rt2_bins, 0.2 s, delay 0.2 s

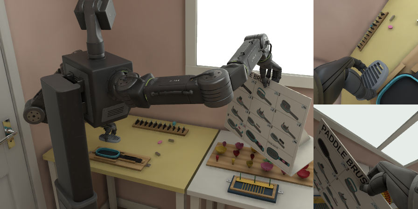R 558 -402 1283, 0 0 -100, 100 0 0, 0, tips 12 31 104, 16 42 105, 4 41 103, -11 38 102, -23 41 92. L 211 279 888, -9 17 -98, -87 -49 0, 53, tips 12 -7 105, 20 -73 106, 5 -73 106, -8 -35 47, -18 -35 43. Base. Camera -508 -1165 1758, 53 75 -40, 80 -59 -4

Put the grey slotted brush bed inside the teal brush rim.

0 128 128 128 128 128 128 255 128 128 128 128 128 128 128 128 128 128 128 128 128 128 128 126 126 117 128 128 128 135 128 128 128 128 128 128 128 128 128 128 128 128 128 128 128 128 128 128
